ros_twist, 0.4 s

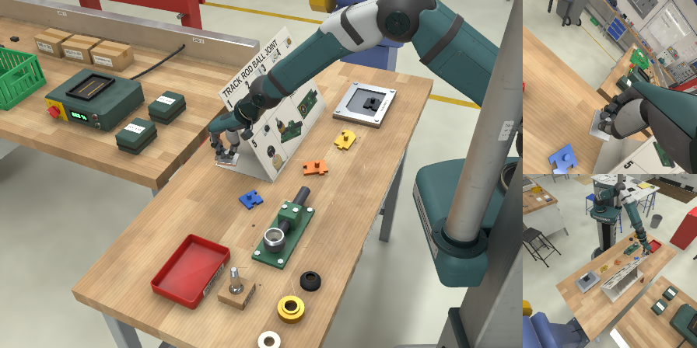R 359 608 161, 2 1 -100, 45 90 2, 5, tips 16 35 124, 24 53 125, 6 57 125. Base. Camera -614 478 961, 74 3 -67, 1 -100 -4

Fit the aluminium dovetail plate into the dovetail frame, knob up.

twist: {linear: {x: -0.154, y: -0.177, z: 0.002}, angular: {x: 0.00, y: -0.04, z: 0.17}}
gripper: {position: 0.000}
thumb: {thumb_x: 0.000, thumb_y: 0.000, thumb_z: 0.000}
index: {index_x: 0.000, index_y: 0.000, index_z: 0.000}
middle: {middle_x: 0.000, middle_y: 0.000, middle_z: 0.000}
cmd_vel: {linear: {x: 0.000, y: 0.000}, angular: {z: 0.000}}
